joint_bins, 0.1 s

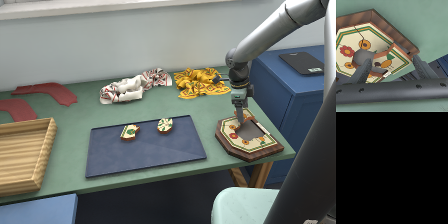R joints 8 38 30 110 -39 53 -25, 491 76 71, -8 -25 -97, 95 -32 0, 85. Torso joints 456. Base. Camera -227 289 650, 77 9 -63, 9 -100 -3

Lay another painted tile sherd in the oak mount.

128 128 127 129 127 127 128 174 128 128 128 128
